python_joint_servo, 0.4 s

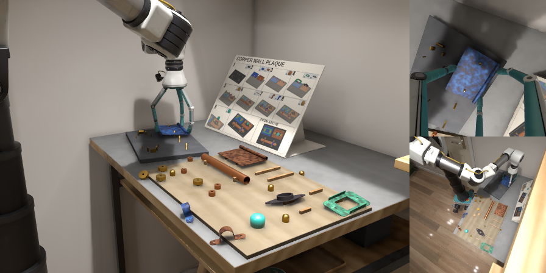R joints 59 6 -78 68 58 -86 89, 613 48 34, 0 -1 -100, 88 -48 0, 103, tips 0 -64 199, 44 32 200, -44 32 200. Torso joints 478. Base. Camera -274 -927 406, 69 66 -29, 69 -73 -1
arm.servo_j([1.021, 0.099, -1.361, 1.186, 1.005, -1.498, 1.547])
arm.gripper.move(0.103)
arm.move_thumb(0.000, -0.064, 0.199)
arm.move_index(0.044, 0.032, 0.200)
arm.move_middle(-0.044, 0.032, 0.200)
torso.move(0.478)
base.move(0.000, 0.000, 0.000)

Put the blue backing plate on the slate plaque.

arm.servo_j([1.017, 0.095, -1.363, 1.173, 1.002, -1.490, 1.542])
arm.gripper.move(0.122)
arm.move_thumb(0.000, -0.071, 0.199)
arm.move_index(0.061, 0.035, 0.199)
arm.move_middle(-0.061, 0.035, 0.199)
